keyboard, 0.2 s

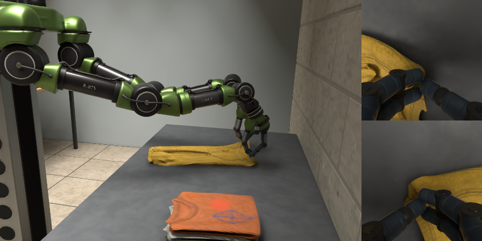R 275 412 1083, -6 100 7, -99 -7 15, 0, tips 0 -4 145, 12 5 147, -12 5 146. L 275 403 1221, -2 100 -6, 99 3 14, 0, tips 0 6 143, 12 -7 145, -12 -6 145. Base. Camera 1268, 0 26 97, 100 -1 0

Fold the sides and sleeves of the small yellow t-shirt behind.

R> f1
